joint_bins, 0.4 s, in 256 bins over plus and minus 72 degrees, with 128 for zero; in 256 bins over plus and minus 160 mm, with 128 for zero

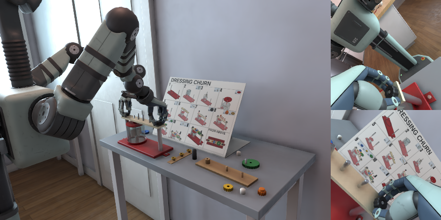R joints 149 22 40 128 48 8 9, 472 -149 138, 3 -1 -100, 100 -9 3, 21, tips 12 22 104, 20 55 106, 4 56 106, -8 35 48. L joints 126 0 26 68 -5 -92 -138, 476 69 137, -1 1 -100, 97 25 -1, 22, tips 15 -22 105, 20 -57 106, 5 -56 106, -9 -36 47. Torso joints 681. Base. Camera -184 -902 469, 66 70 -27, 72 -69 -7

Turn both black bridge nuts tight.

127 158 119 122 95 112 38 87 128 124 128 128 133 128 128 133 128 128 127 129 132 156 147 153 150 166 168 91 128 132 128 128 123 128 128 123 128 128 128 129 128 128 128 128
